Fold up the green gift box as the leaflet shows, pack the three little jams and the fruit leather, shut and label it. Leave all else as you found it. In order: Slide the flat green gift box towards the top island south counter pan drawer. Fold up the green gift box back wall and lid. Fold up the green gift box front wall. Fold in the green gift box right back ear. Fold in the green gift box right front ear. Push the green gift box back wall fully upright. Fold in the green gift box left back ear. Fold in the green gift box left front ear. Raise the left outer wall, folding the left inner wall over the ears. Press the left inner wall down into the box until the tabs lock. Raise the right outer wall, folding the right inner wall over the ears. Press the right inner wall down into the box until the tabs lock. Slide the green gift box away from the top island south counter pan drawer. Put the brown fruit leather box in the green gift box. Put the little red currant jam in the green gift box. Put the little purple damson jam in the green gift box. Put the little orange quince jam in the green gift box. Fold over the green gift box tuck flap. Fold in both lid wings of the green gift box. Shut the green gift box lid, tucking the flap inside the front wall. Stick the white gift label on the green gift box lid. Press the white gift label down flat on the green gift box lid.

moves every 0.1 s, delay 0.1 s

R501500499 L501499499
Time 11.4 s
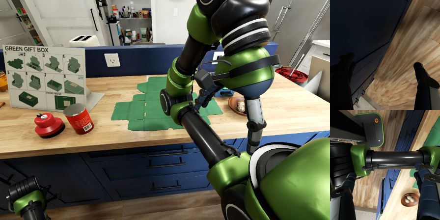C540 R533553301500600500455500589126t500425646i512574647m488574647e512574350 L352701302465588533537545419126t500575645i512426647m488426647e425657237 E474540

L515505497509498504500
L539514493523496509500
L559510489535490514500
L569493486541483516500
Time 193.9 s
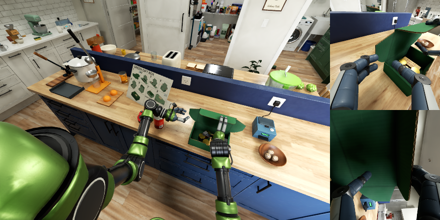C545 R584658376539502592501400502073t500458646i512548647m488548647e559658241 L533659396585537536540498408030t500524645i512477647m488477646e465650307 E525545

R504527507488500505500i500492500m500492500
R505522508490500505500i500491500m500491500
R504515506493500503500
Ri500492500m500492500
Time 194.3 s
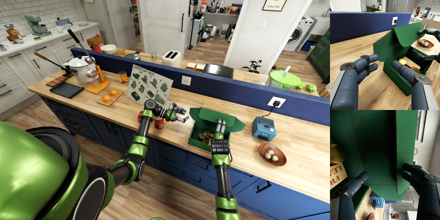C545 R584667378538515591506401513074t500455646i512546647m488546647e560657244 L533659396585537536540498408030t500524645i512477647m488477646e465650307 E525545

hold
R498498495500500500500
R495493488502500499500
R493488481505500498500
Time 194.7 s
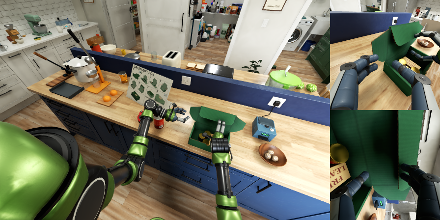C545 R585668378538517591507401516069t500455646i512542647m488542647e560657245 L533659396585537536540498408030t500524645i512477647m488477646e465650307 E525545

R493484475507500497500i500498500m500498500
R497483469509500496500i500499500m500499500
R505483463509500496500i500500499m500500499
R509486466508500497500i500501500m500501500
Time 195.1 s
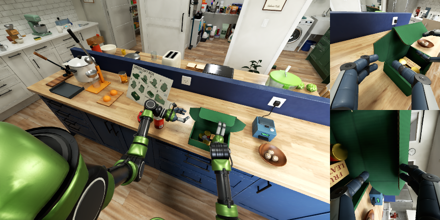C545 R583664371538510592504400509068t500455646i512540647m488540647e559659237 L533659396585537536540498408030t500524645i512477647m488477646e465650307 E525545

R508491477505500498500i500502500m500502500
Ri500503501m500503501
Ri500503500m500503500
hold
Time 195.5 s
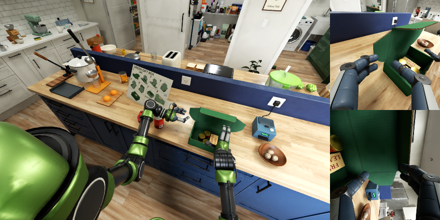C545 R585660363538502592501400502070t500455646i512542647m488542647e559661228 L533659396585537536540498408030t500524645i512477647m488477646e465650307 E525545

hold
hold
R515498493495503516500t500507500i500492500m500492500
R530497488490506532500t500512500i500488500m500488500
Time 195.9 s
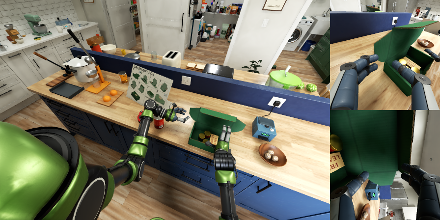C545 R585660363538502592501400502072t500455646i512544647m488544646e559661227 L533659396585537536540498408030t500524645i512477647m488477646e465650307 E525545

R541496485487507544500t500512500i500488500m500488500
R543496486488505549500t500512500i500488500m500488500
R542496488490503550500t500505500i500496500m500496500
R541496490493501551500t500505499i500497500m500497500
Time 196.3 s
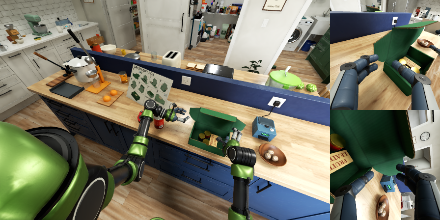C545 R597660359538530587543410513046t500468646i512531647m488531647e563660235 L533659396585537536540498408030t500524645i512477647m488477646e465650307 E525545

R538497493497499551500t500504500i500497500m500497500
R535497496501497552500t500505500i500495500m500495500
R532498500505494551500i500495500m500495500
R528498504509492549500t500503499i500498499m500498499 L500499501
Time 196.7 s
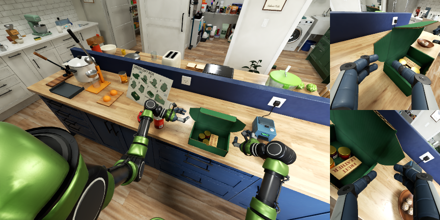C545 R609660357513552585585451517036t500474646i512527647m488526647e575656244 L533659396585537536540498408030t500524645i512477647m488477646e465650307 E525545

R526498511510490539500t500506498i500495499m500495499 L503500512501504501500
R523498520509489528500t500501500i500499500m500499500 L506501524501508501500
R521498528506488515500t500499501 L509500532502510501500
R518499533503489507500 L511500531501510501500
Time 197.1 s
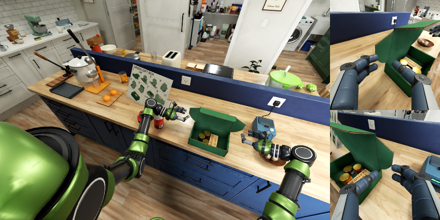C545 R617660361479542588597494525027t500478644i512522646m488522646e589649252 L534660400586537534536499407030t500524645i512477647m488477646e465647312 E525545

R511498530501492502500 L512499524501508501500
R503498524500495500500 L513498514
R494498516500499500500 L515497503501500501500
R486498512500503500500 L517498494501496501500
